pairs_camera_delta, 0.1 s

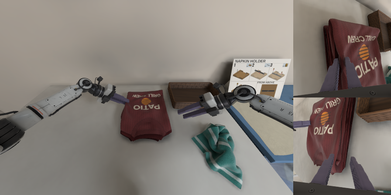R 197 91 533, -70 40 59, 70 52 48, 44. L -138 29 658, 68 35 64, 71 -53 -47, 17. Base. Head 0 42. Camera 1333, 0 -74 -67

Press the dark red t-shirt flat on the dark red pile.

R: position x=+0 y=+0 z=+0 | L: position x=-5 y=-4 z=-4
